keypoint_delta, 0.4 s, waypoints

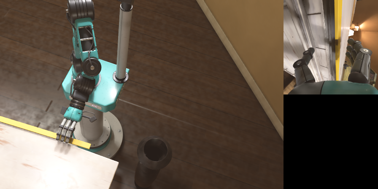R -177 1211 474, -26 40 -88, -11 -92 -38, 81, tips 0 -49 122, 19 46 123, 0 47 124, -19 46 123. Camera 2420, 9 87 49, 99 -10 0

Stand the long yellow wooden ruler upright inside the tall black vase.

R502509503487426459503467511t500512500i500484500m500484500r500483500
